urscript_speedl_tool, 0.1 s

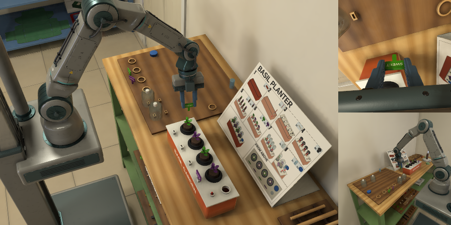R 59 1058 1043, 5 97 -25, 98 0 17, 33. Base. Camera 1174, -1 73 69, 100 1 0

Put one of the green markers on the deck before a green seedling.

speedl(in_tool([-0.127, -0.012, -0.111, 0.13, -0.02, 0.69]), a=5)
rq_move(190)
set_base([0.000, 0.000, 0.00])
